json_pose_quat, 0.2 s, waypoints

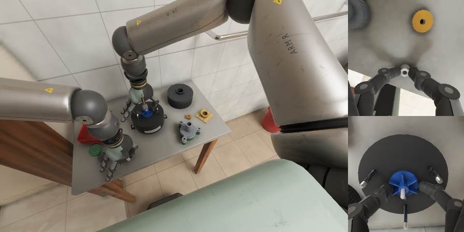R 532 -35 91, 1 0 -100, -6 100 0, 39, tips 0 -29 145, 23 102 130, 0 27 146, -23 96 135. L 375 85 22, -1 0 -100, 41 -91 0, 8, tips 0 12 144, 23 -95 135, 0 -14 146, -23 -95 135. Base. Camera 126 -25 557, 57 -20 -79, -33 -94 0
{"right": {"position": [0.532, -0.035, 0.091], "rotation": [0.003, -0.029, 1.000, 0.002], "gripper": 0.039, "thumb": [0.000, -0.029, 0.145], "index": [0.023, 0.102, 0.130], "middle": [0.000, 0.027, 0.146], "ring": [-0.023, 0.096, 0.135]}, "left": {"position": [0.375, 0.085, 0.022], "rotation": [0.000, -0.977, -0.212, 0.003], "gripper": 0.008, "thumb": [0.000, 0.012, 0.144], "index": [0.023, -0.095, 0.135], "middle": [0.000, -0.014, 0.146], "ring": [-0.023, -0.095, 0.135]}, "base": [0.000, 0.000, 0.000]}

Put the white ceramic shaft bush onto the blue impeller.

{"right": {"position": [0.532, -0.035, 0.092], "index": [0.023, 0.103, 0.129], "ring": [-0.023, 0.100, 0.131]}, "left": {"position": [0.375, 0.085, 0.037], "rotation": [0.000, -0.977, -0.212, 0.002], "gripper": 0.000, "thumb": [0.000, -0.004, 0.137], "index": [0.023, -0.090, 0.139], "middle": [0.000, 0.011, 0.133], "ring": [-0.023, -0.088, 0.140]}}
